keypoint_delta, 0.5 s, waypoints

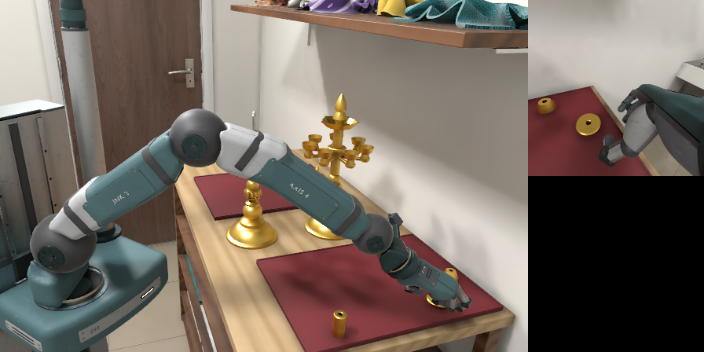R 368 571 721, 29 87 41, 81 0 -58, 33, tips 16 14 109, 15 80 110, 6 44 74. Base. Camera 619, 1 39 92, 100 -3 0

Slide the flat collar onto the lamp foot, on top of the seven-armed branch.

R531529541488500504499501504t500500500i500500500m500500500 B500500500
